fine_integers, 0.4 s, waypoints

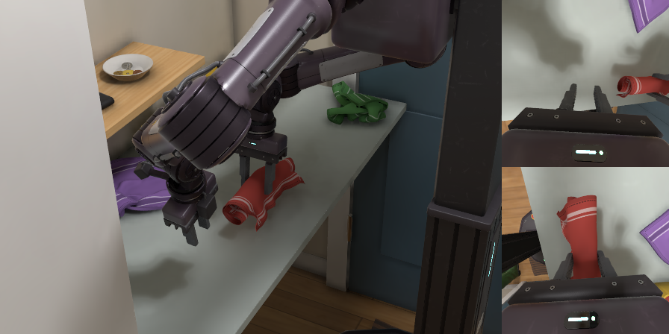R 318 33 84, 0 12 -99, 100 0 0, 44. L 325 252 113, 8 -26 -96, -3 -97 26, 33. Base. Camera -323 1167 995, 42 -72 -55, -88 -48 -3
31767,3341,8383,-21568,-21616,-1339,4444,32461,25170,11307,28746,-225,1230,3287,0,0,0

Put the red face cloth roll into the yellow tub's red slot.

34537,-2014,11679,-21710,-21770,-1595,4239,32480,25176,11295,28754,-223,1226,3287,17,-8,-6
